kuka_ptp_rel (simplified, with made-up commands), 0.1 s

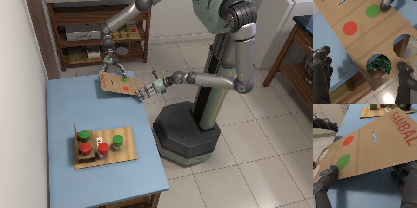R joints 50 17 -66 28 -61 39 89, 589 -59 841, 4 89 -45, 100 -6 -3, 108, tips 0 -64 145, 23 62 146, 0 62 146, -23 62 146. L joints -14 26 -44 105 20 -26 74, 449 74 820, 77 -28 -57, -57 -71 -41, 126, tips 0 76 145, 23 -74 147, 0 -74 147, -23 -74 147. Torso joints 860. Base. Camera 859 1119 2007, -29 -59 -75, -94 34 9

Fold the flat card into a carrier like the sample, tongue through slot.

R: PTP_REL {A1 -1.68, A2 1.09, A3 2.23, A4 2.79, A5 1.19, A6 -1.99, A7 -1.90}
R: GRIP(107.5)
L: PTP_REL {A1 -0.51, A2 0.30, A3 -0.06, A4 0.59, A5 0.45, A6 0.50, A7 -0.30}
